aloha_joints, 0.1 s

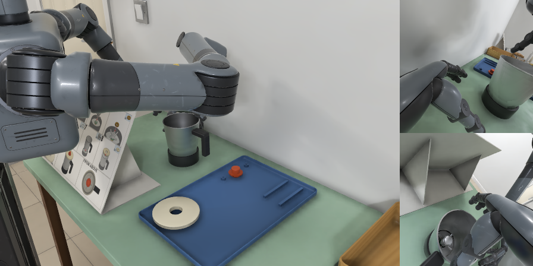R joints 78 25 -71 93 111 -70 -59, 421 142 154, 1 0 -100, -72 70 -1, 96, tips 17 -31 113, 31 123 112, 6 123 114, -20 123 110. L joints 55 82 -111 92 27 50 94, 464 264 54, -28 -79 -55, -92 38 -8, 96, tips 17 13 122, 29 -106 123, 6 -107 125, -13 -40 66. Torso joints 671. Base. Camera 140 -845 618, 29 84 -45, 94 -35 -4
[0.952, 1.432, -1.939, 1.599, 0.466, 0.875, 1.635, 1.00, 0.017, 0.013, 0.122, 0.029, -0.106, 0.123, 0.006, -0.107, 0.125, -0.013, -0.040, 0.066, 1.355, 0.435, -1.239, 1.626, 1.940, -1.216, -1.036, 1.00, 0.017, -0.031, 0.113, 0.031, 0.123, 0.112, 0.006, 0.123, 0.114, -0.020, 0.123, 0.110, 0.671, 0.000, 0.000, 0.000]

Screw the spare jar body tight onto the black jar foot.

[0.951, 1.432, -1.939, 1.599, 0.466, 0.876, 1.634, 1.00, 0.016, 0.013, 0.122, 0.029, -0.107, 0.123, 0.006, -0.106, 0.125, -0.013, -0.041, 0.066, 1.397, 0.257, -1.203, 1.379, 2.014, -1.546, -1.478, 1.00, 0.017, -0.025, 0.116, 0.030, 0.119, 0.115, 0.006, 0.119, 0.117, -0.019, 0.118, 0.114, 0.671, 0.000, 0.000, 0.000]
